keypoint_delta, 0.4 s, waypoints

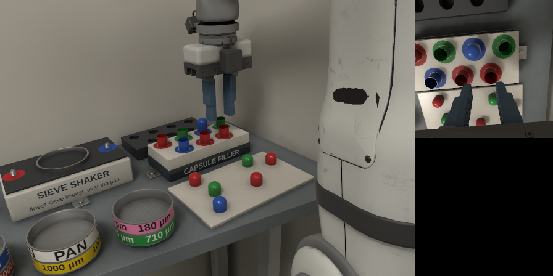R 13 209 586, 0 100 0, 83 0 56, 29. Camera 305, -2 41 91, 100 5 0

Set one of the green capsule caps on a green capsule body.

R543543460500500499500500499
